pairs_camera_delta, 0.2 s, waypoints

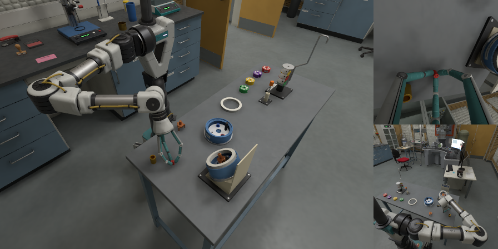R -62 158 893, 21 90 38, 45 25 -86, 12, tips 0 -13 199, 11 6 200, -11 6 200. Base. Camera 767, 0 -70 -71

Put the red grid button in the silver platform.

position x=+1 y=-1 z=-2 grip=-12 thumb thumb_x=+0 thumb_y=+7 thumb_z=-2 index index_x=-11 index_y=-6 index_z=-4 middle middle_x=+12 middle_y=-7 middle_z=-4 | base forward=+0 left=+0 turn_left=+0.0
